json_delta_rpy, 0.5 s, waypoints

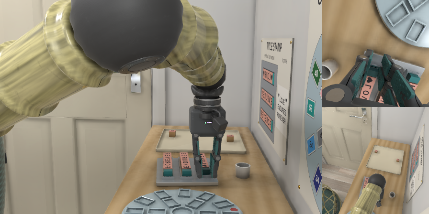R 626 -310 843, 0 0 -100, -89 46 0, 21. Camera 147 -1005 1150, 45 87 -18, 89 -46 -1

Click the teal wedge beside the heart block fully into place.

{"arm": {"position": {"x": -0.2, "y": -0.4, "z": 5.3}, "grip": 0.16}}
